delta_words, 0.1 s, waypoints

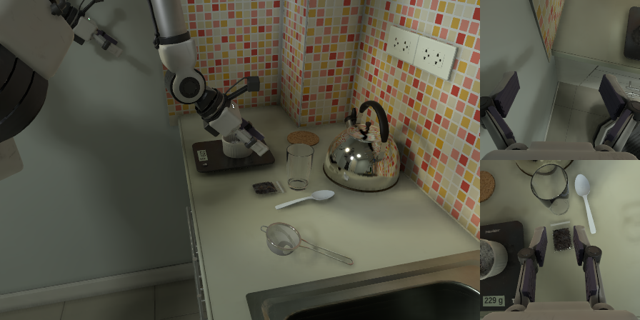R 33 387 721, 66 72 21, 14 15 -98, 34. L -375 269 1115, 67 67 32, 40 4 -92, 96. Camera 537, -1 51 86, 100 2 0

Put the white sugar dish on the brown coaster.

R left 6 down 3 away 28 tipnear 1 ccw 10 tipright 3 close 1 L right 0 tipaway 0
